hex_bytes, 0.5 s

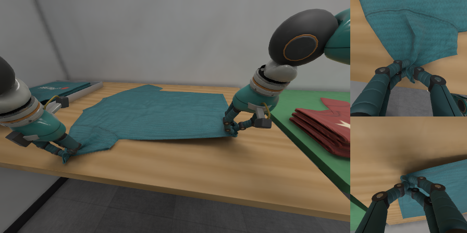R 176 213 303, -4 93 36, -99 -9 14, 0, tips 0 -6 145, 12 8 147, -12 -6 143. L -292 251 249, -10 94 33, 98 15 -14, 0, tips 0 8 146, 12 -4 148, -12 -5 147. Base. Head 8 30. Camera 271, 0 50 87, 100 0 0

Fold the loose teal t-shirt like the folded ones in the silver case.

7E38107EC804818802FF38008008008008008008008008008327E9790800800800FFF800800800800800800800800800800800800800800
